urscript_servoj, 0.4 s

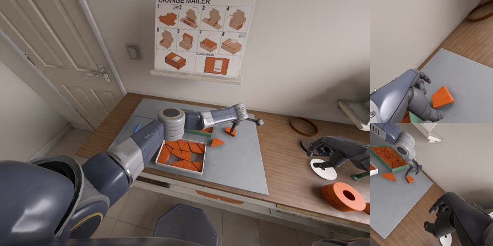R joints 106 101 -87 117 100 -50 1, 382 -378 262, 0 1 -100, 98 17 0, 12, tips 15 27 125, 15 65 125, 7 44 74, -10 40 66, -22 39 60. L joints -22 74 -85 30 49 -51 51, 631 -164 82, 0 0 -100, -97 23 0, 52, tips 15 -1 125, 15 -92 125, 6 -43 74, -10 -41 66, -21 -39 60. Torso joints 661. Base. Head 13 50. Camera 109 15 668, 63 15 -77, 23 -97 0
servoj([1.8509, 1.7605, -1.5222, 2.0440, 1.7496, -0.8781, 0.0247]) # right
rq_move(223) # right
set_thumb([0.015, 0.027, 0.125]) # right
set_index([0.015, 0.065, 0.125]) # right
set_middle([0.007, 0.044, 0.074]) # right
set_ring([-0.010, 0.040, 0.066]) # right
set_little([-0.022, 0.039, 0.060]) # right
servoj([-0.3756, 1.2881, -1.4869, 0.5216, 0.8518, -0.8952, 0.8979]) # left
rq_move(117) # left
set_thumb([0.015, -0.001, 0.125]) # left
set_index([0.015, -0.092, 0.125]) # left
set_middle([0.006, -0.043, 0.074]) # left
set_ring([-0.010, -0.041, 0.066]) # left
set_little([-0.021, -0.039, 0.060]) # left
set_torso([0.661])
set_base([0.000, 0.000, 0.0000])
set_head([0.2271, 0.8718])

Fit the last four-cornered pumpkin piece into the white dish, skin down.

servoj([1.8507, 1.7592, -1.5248, 2.0444, 1.7472, -0.8763, 0.0248]) # right
set_thumb([0.015, 0.028, 0.125]) # right
set_middle([0.007, 0.044, 0.075]) # right
servoj([-0.4094, 1.2532, -1.5290, 0.4473, 0.8783, -0.8233, 0.9021]) # left
rq_move(139) # left
set_thumb([0.015, -0.007, 0.125]) # left
set_index([0.015, -0.085, 0.125]) # left
set_middle([0.007, -0.043, 0.074]) # left
set_torso([0.662])
set_base([0.000, 0.000, -0.0005])
